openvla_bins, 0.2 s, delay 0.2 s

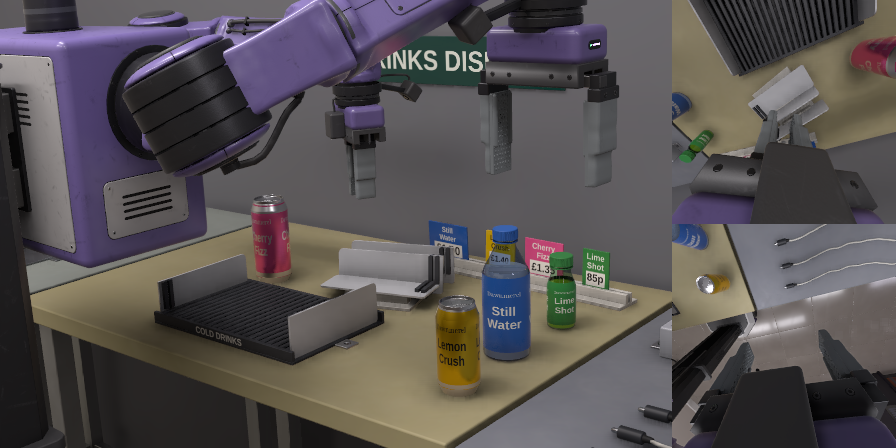R 188 -53 910, 6 97 25, 71 14 -69, 94. L 38 -52 1474, 6 97 25, -28 -23 93, 21. Base. Camera 494, -6 -97 -25

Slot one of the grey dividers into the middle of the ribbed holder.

128 128 128 128 128 128 255 145 138 150 131 177 141 69 128 128 128
